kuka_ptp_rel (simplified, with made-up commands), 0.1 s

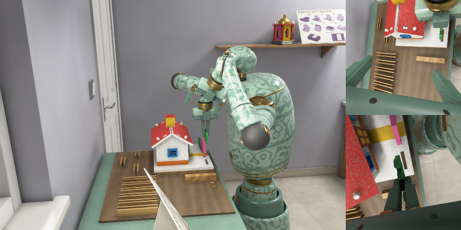R joints 116 -5 -85 107 -110 109 -11, 307 91 988, -1 -1 -100, -100 1 1, 7. L joints 94 68 -25 135 159 -124 13, 358 238 1151, 40 -41 -82, -87 12 -48, 110. Torso joints 238. Base. Camera 566 1457 1479, -8 -96 -28, -100 9 -3

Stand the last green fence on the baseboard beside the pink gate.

R: PTP_REL {A1 -2.29, A2 -0.07, A3 -2.50, A4 0.83, A5 -1.92, A6 -2.11, A7 1.63}
L: PTP_REL {A1 0.07, A2 -0.05, A3 -0.06, A4 0.01, A5 0.00, A6 -0.02, A7 0.07}
